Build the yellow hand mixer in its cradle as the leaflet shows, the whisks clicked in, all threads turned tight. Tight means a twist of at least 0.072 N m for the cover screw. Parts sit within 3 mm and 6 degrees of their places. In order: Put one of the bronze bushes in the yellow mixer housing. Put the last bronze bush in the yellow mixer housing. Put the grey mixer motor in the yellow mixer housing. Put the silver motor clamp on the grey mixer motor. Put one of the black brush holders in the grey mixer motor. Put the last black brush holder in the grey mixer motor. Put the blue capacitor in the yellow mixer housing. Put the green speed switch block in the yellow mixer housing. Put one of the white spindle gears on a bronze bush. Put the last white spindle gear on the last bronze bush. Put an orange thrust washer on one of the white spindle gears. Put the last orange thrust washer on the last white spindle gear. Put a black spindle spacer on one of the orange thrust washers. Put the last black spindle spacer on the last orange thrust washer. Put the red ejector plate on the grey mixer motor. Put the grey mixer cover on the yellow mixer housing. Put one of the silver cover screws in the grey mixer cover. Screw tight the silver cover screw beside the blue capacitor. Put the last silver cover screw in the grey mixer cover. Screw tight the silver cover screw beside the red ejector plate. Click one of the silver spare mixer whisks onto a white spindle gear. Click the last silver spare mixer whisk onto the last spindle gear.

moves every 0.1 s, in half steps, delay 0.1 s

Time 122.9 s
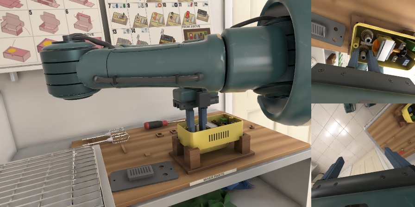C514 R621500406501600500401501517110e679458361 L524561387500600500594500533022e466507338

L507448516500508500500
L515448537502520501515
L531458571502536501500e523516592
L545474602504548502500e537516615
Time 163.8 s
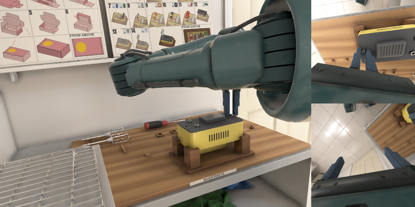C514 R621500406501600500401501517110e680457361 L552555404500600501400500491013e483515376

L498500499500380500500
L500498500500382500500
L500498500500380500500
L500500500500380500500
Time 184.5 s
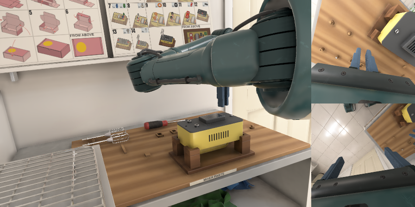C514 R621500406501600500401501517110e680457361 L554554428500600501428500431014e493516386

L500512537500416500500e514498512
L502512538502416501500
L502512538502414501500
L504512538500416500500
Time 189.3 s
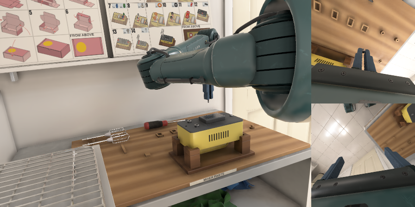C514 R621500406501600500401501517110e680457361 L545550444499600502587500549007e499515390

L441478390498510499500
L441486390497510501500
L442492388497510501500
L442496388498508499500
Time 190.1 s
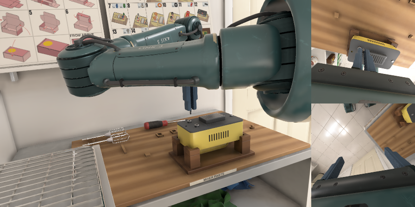C514 R621500406501600500401501517110e680457361 L521547397499600502593500536007e468508349

L481520462498504499500
L492514484
hold
hold
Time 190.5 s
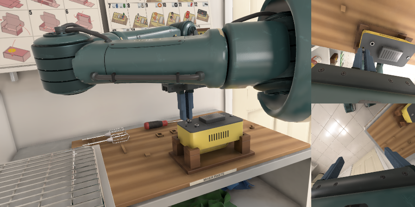C514 R621500406501600500401501517110e680457361 L517550390500600501594500534007e466504335

L500500500
L500502500
L498506499
L497512501
L499514502
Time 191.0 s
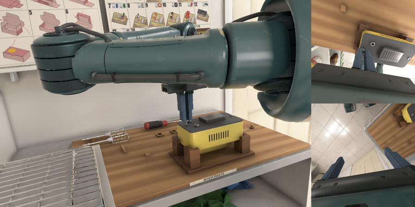C514 R621500406501600500401501517110e680457361 L517551390500600501594500534007e465504335

L500514500
hold
L500502500
hold
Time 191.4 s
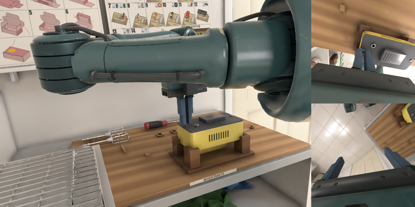C514 R621500406501600500401501517110e680457361 L517553390500600501594500534007e465504334

hold
L500506500
L500510500
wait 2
L500502500500546500500
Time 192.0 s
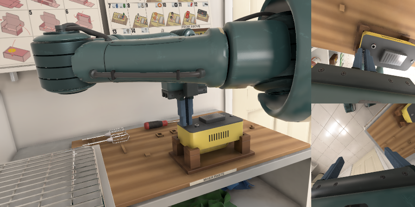C514 R621500406501600500401501517110e680457361 L517554390500600501594500534007e465504335

L500500500500590500500
L498500499500608500500
L498500499500610500500
L499500502500608500500
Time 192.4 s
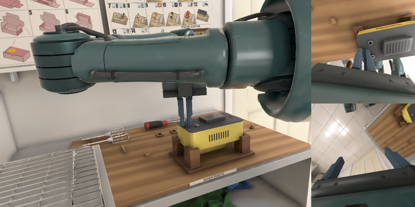C514 R621500406501600500401501517110e680457361 L517554390500600500598500482007e465504334

L499500502500608500500
L499500502500608500500
L499500502500608500500
L499500502500610500500
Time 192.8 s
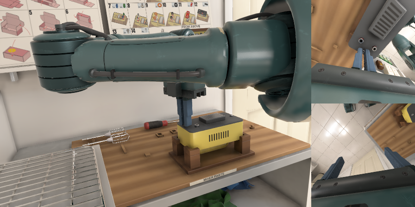C514 R621500406501600500401501517110e680457361 L517554390500600500554500416007e465503335

L499500502500608500500
L499500502500610500500e497506501
L501500503500610500500
L501500503500608500500
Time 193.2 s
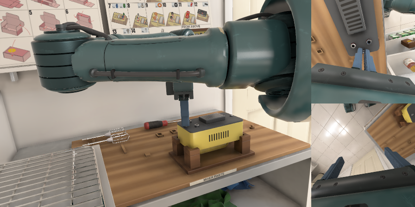C514 R621500406501600500401501517110e680457361 L516554390500600500476500403007e465504335

L502500501500608500500
L502500501500610500500
L502500501500610500500
L502500501500610500500
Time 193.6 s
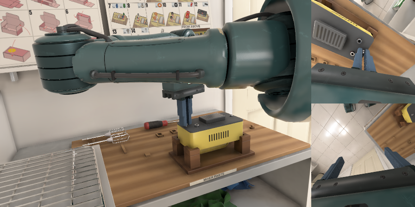C514 R621500406501600500401501517110e680457361 L517554391500600500413500451007e466504336

L502500501500608500500
L503500499500610500500
L503500499500602500500
L501500498498564499500
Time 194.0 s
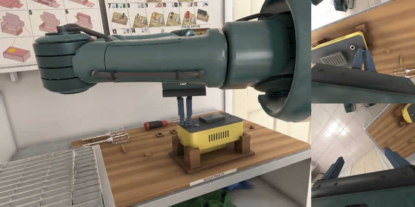C514 R621500406501600500401501517110e680457361 L517555391499600500405499530007e466504336

L500500500
hold
L500500500500500500500
L500500500500500500510
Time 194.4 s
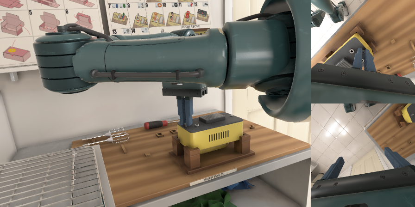C514 R621500406501600500401501517110e680457361 L517555391500600500417500555007e466504336

L500500500500500500506
hold
L500502500
L500502500500492500500
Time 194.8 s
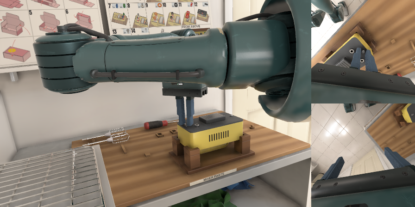C514 R621500406501600500401501517110e680457361 L517555391500600500417500556013e466504336

L500500500500450500500
L500498500500406500500e497506501
L497498501500386500500
L497500501500382500500
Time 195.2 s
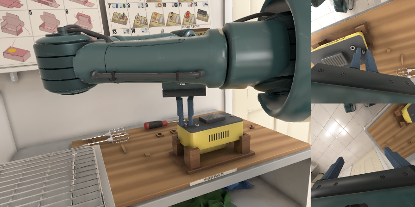C514 R621500406501600500401501517110e680457361 L517554391500600500401500512013e466504336

L498500499500378500500
L500500500500380500500
L500500500500380500500
L498500499500380500500
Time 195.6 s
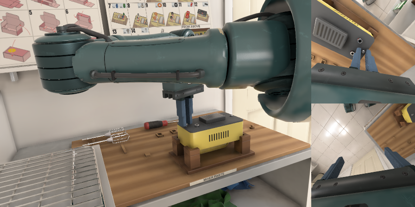C514 R621500406501600500401501517110e680457361 L517555391500600500429500430013e466504335

L499500497500380500500
L501500498500380500500
L501500498500382500500
L500500500500380500500e498504499
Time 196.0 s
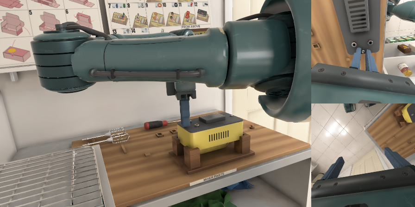C514 R621500406501600500401501517110e680457361 L516555390500600500510500401013e466503335

L500500500500380500500
L500500500500380500500
L501500498500380500500
L503500499500380500500
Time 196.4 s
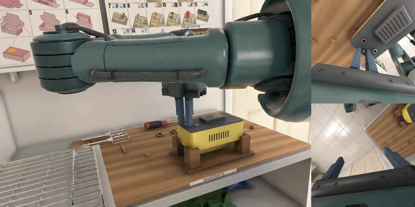C514 R621500406501600500401501517110e680457361 L516555390500600500584500446013e465504334

L503500499500380500500
L502500501500380500500
L500500500500380500500
L500500500500380500500e498508504
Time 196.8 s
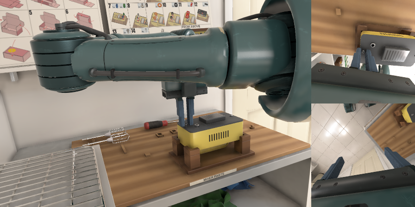C514 R621500406501600500401501517110e680457361 L517555390500600501595500532013e465503334

L502500501500380500500
L502500501500382500500
L500500500498380499500
L502500501500380500500
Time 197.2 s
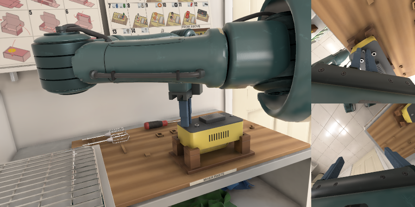C514 R621500406501600500401501517110e680457361 L517555390500600501535500594013e465504335

L501500503500380500500
L499500502500388500487
L500500500500430500500
L500500500
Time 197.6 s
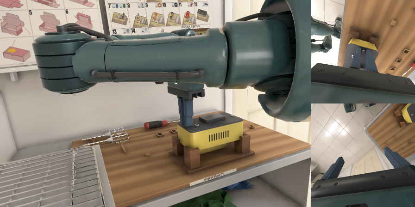C514 R621500406501600500401501517110e680457361 L517554391500600501454499589009e466504335

hold
L500500500498508499500
L500500500500550500500
L501500498500594500500
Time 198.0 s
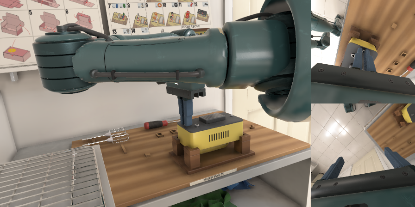C514 R621500406501600500401501517110e680457361 L517554391500600500456500590007e466504336

L501500498500616500500
L499500497500618500500
L498500499500620500500
L498500499500620500500
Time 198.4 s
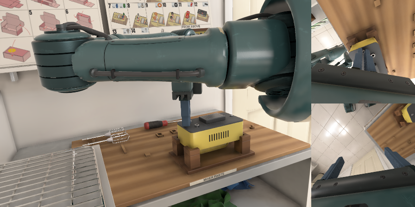C514 R621500406501600500401501517110e680457361 L517555390500600500539500592007e466503335

L498500499500618500500e497504497
L498500499500620500500
L498500499500620500500
L498500499500618500500
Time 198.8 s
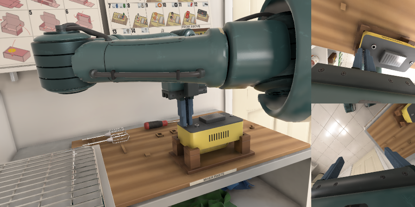C514 R621500406501600500401501517110e680457361 L517555390500600500596500528007e465504335

L497500501500620500500
L497500501500622500500
L499500502500620500500
L499500502500620500500
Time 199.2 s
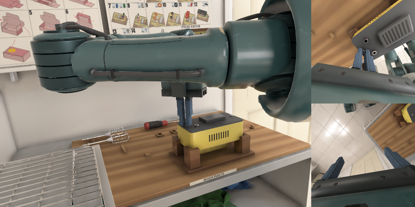C514 R621500406501600500401501517110e680457361 L517555390500600500581500442007e465503334

L499500502501620498500e499506502
L499500502501620498500
L499500502500620500500
L501500503500620500500
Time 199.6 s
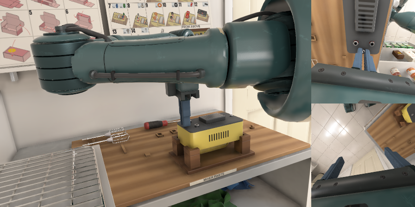C514 R621500406501600500401501517110e680457361 L516555390500600500506500400007e465504335

L501500503500620500500
L502500501500620500500
L502500501500620500500
L502500501500620500500
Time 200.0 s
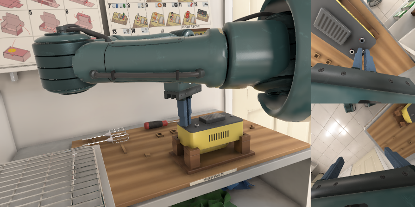C514 R621500406501600500401501517110e680457361 L517555391500600500426500433007e466504335

L502500501500620500500
L503500499500620500500
L503500499500620500500
L503500499500612500500
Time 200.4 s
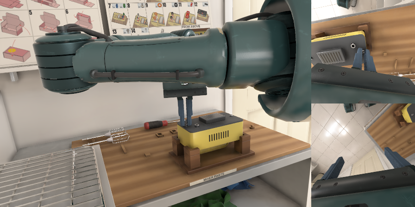C514 R621500406501600500401501517110e680457361 L517555391499600500401499516007e466504336

L501500498500570500500
hold
L500500500
hold
